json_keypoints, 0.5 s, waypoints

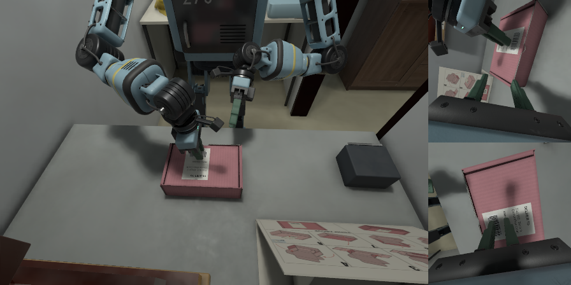R 474 -28 883, 1 17 -99, 100 0 1, 20. L 391 69 927, 83 -18 -53, -54 0 -84, 50. Base. Camera 815 60 1390, -60 -7 -80, -7 100 -4
{"right": {"points": [472.5, -48.4, 1000.9, 453.9, -28.0, 882.4, 493.9, -28.0, 882.9]}, "left": {"points": [291.1, 90.5, 989.7, 372.1, 69.2, 896.9, 409.8, 69.5, 956.3]}, "base": [0.0, 0.0, 0.000]}

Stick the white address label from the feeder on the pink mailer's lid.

{"right": {"points": [469.5, -49.1, 978.6, 450.3, -28.6, 860.2, 490.3, -28.5, 860.5]}, "left": {"points": [291.4, 89.7, 989.3, 372.5, 68.4, 896.6, 410.0, 68.8, 956.0]}, "base": [0.1, 0.0, 0.000]}
